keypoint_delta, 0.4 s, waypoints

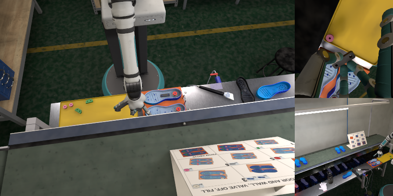R -64 951 400, -1 100 -1, 29 1 96, 15, tips 0 -17 146, 104 -34 137, 8 12 146, -9 12 146, -105 -34 136. Base. Camera 1035, 0 90 43, 100 0 0

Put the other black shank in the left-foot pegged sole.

R615501506510501514491500488t500503498i500500500m499496498r500498500l499500500
